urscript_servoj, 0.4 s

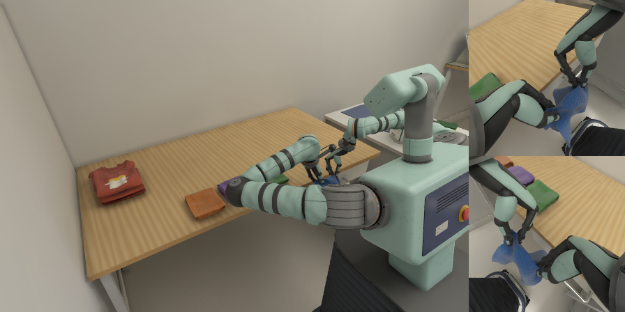R joints 82 60 -59 133 104 -88 112, 387 -54 846, -49 26 -83, 87 24 -43, 0, tips 12 29 104, 18 40 105, 4 42 103. L joints 77 49 -52 131 104 -102 121, 386 23 847, -48 -27 -84, -87 24 42, 4, tips 16 -26 105, 18 -42 105, 3 -44 103. Torso joints 132. Base. Camera -200 691 1523, 74 -38 -55, -48 -88 -4
servoj([1.4246, 1.0509, -1.0382, 2.3233, 1.8179, -1.5376, 1.9581]) # right
rq_move(255) # right
set_thumb([0.012, 0.029, 0.104]) # right
set_index([0.018, 0.040, 0.105]) # right
set_middle([0.004, 0.042, 0.103]) # right
servoj([1.3357, 0.8577, -0.9134, 2.2843, 1.8208, -1.7729, 2.1044]) # left
rq_move(242) # left
set_thumb([0.016, -0.026, 0.105]) # left
set_index([0.018, -0.042, 0.105]) # left
set_middle([0.003, -0.044, 0.103]) # left
set_torso([0.132])
set_base([0.000, 0.000, 0.0000])

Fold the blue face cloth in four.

servoj([1.4056, 1.0360, -1.0371, 2.2619, 1.7856, -1.5254, 1.8932]) # right
set_thumb([0.017, 0.064, 0.086]) # right
set_index([0.014, 0.017, 0.091]) # right
set_middle([0.004, 0.036, 0.100]) # right
servoj([1.3089, 0.8461, -0.9008, 2.2168, 1.7907, -1.7508, 2.0200]) # left
rq_move(254) # left
set_thumb([0.017, -0.063, 0.086]) # left
set_index([0.014, -0.016, 0.091]) # left
set_middle([0.004, -0.039, 0.100]) # left
